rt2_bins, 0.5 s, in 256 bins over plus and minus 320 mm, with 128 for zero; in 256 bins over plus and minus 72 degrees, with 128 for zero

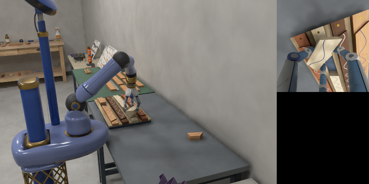R 454 243 100, -1 0 -100, -66 75 0, 60, tips 0 -37 151, 33 20 151, -33 20 151. Base. Camera -59 -1449 807, 30 90 -32, 95 -33 -3

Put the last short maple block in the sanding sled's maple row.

0 124 163 125 127 128 200 174 128 128 128 128 128 128 128 128 128 128 128 128
